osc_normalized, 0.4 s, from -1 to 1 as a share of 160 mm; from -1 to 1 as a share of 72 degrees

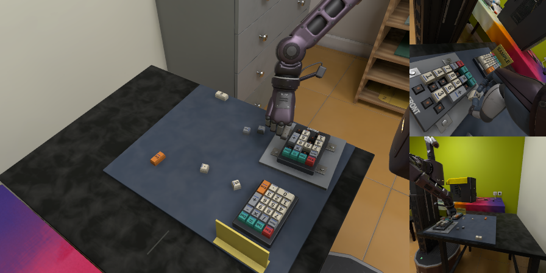R 333 -199 80, 3 -9 -100, -34 94 -10, 6, tips 14 25 90, 15 52 91, 6 37 57, -8 35 51, -17 34 46. Base. Camera 152 353 665, 43 -54 -72, -82 -56 -6

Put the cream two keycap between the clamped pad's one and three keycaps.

[-0.210, -0.149, 0.003, 0.041, 0.036, 0.515, 0.93, 0.000, 0.000, 0.000, 0.000, 0.000, 0.000, 0.000, 0.000, 0.000, 0.000, 0.000, 0.000, 0.000, 0.000, 0.000, 0.000, 0.000, 0.000]
